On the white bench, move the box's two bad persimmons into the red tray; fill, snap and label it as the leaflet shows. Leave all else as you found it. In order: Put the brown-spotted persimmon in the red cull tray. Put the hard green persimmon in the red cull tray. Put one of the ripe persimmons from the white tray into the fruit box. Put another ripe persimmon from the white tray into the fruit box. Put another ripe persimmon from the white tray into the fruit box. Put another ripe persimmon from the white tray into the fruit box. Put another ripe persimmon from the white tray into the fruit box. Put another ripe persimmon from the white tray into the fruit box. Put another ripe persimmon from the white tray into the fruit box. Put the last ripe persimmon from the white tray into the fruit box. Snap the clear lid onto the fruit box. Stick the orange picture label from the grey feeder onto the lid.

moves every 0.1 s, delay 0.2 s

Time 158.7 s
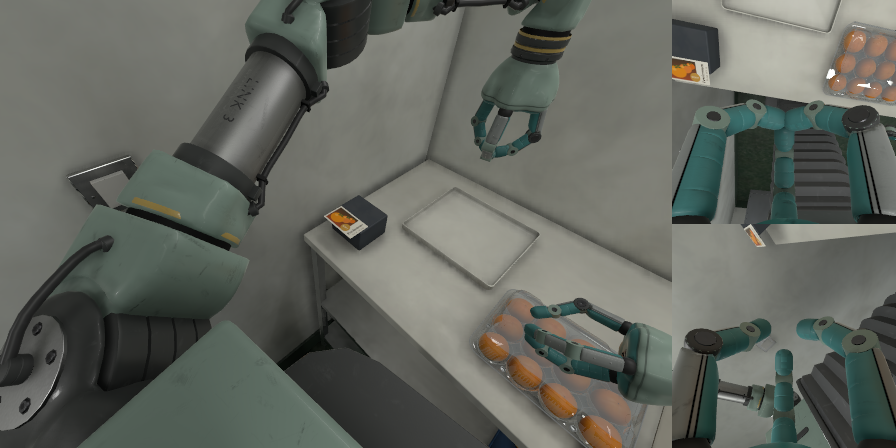C546 R573605297426535557453533418027t500478647i519511646m482511646e629584194 L563569357500600500599500485000t500508633i507497634m494497634e494515342 E539546

R499499500 B488496571
B489496566
B490497560
Lm505503496 B491497553
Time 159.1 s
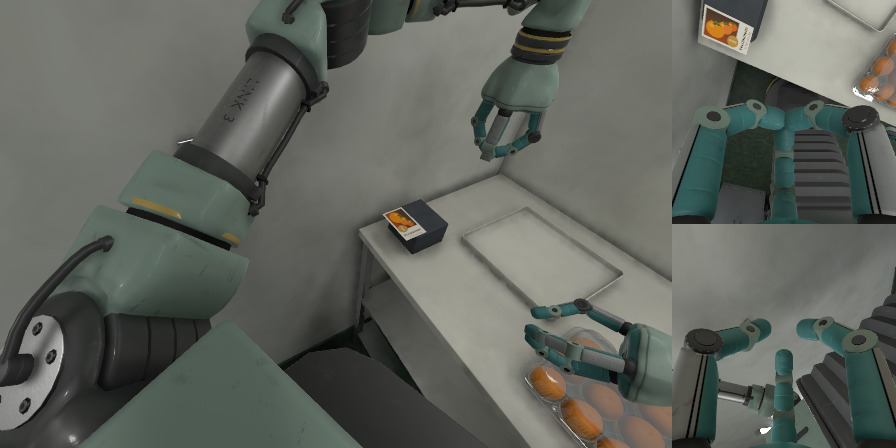C546 R573605297426535557453533418027t500478647i519511646m482511646e629584194 L563569357500600500599500485000t500508633i507497634m494497634e494515342 E539546

B493497546
B494498538
B495499530
B496499521
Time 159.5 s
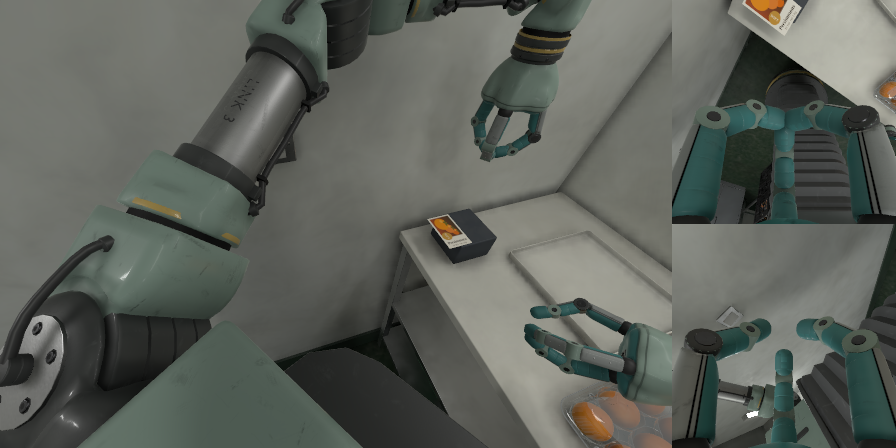C546 R573605297426535557453533418027t500478647i519511646m482511646e629584194 L564569357500600500599500485000t500508633i507497634m494497634e494515342 E539546

B498499512
Lt500498498
hold
Li495502496
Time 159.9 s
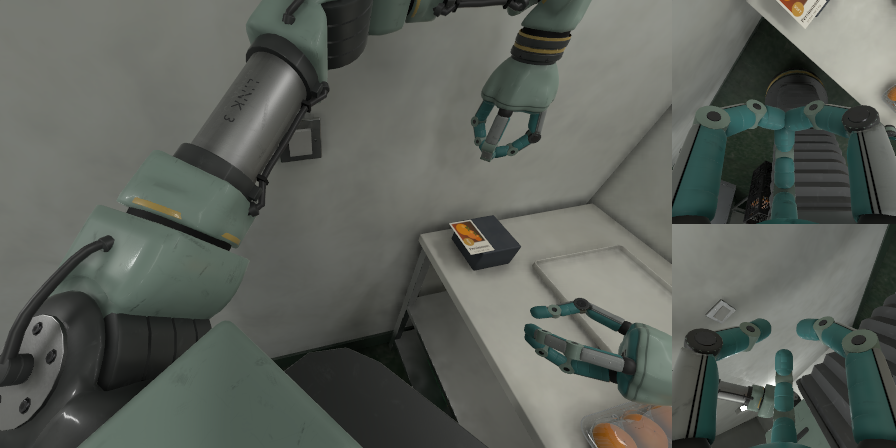C546 R573605297426535557453533418027t500478647i519511646m482511646e629584194 L564569357500600500599500485000t500508633i507497634m494497634e494515342 E539546

hold
hold
hold
R498498500
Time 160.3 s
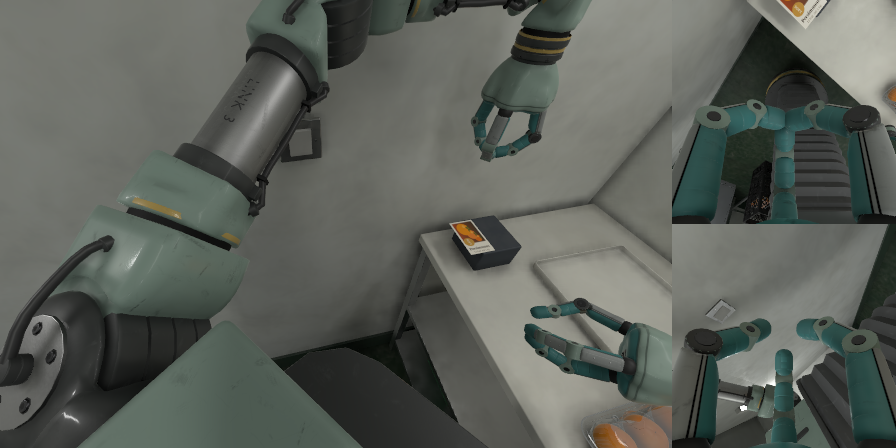C546 R573605297426535557453533418027t500478647i519511646m482511646e629584194 L563569357500600500599500485000t500509633i507498634m494497634e494515342 E539546

R498497503501501500500
R497496506502501501500
R496494511504502502500
R494492515505503503500e499505511
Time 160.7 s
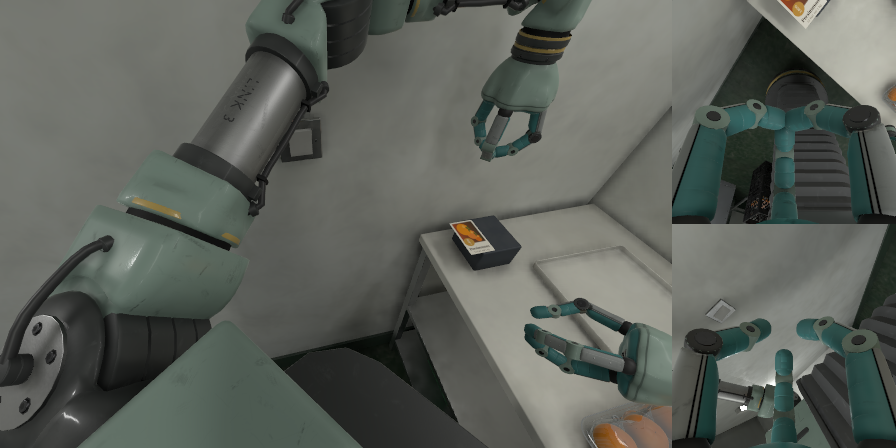C546 R573605298426535557452533419027t500478647i519511646m482511646e629584194 L563569357500600500599500485000t500509633i507498634m494497634e494515342 E539546

R493490519507504504500e499504514
R493488523507505505500e499504516
R494486527509506506500e498506519
R494485531509508506500e497509521
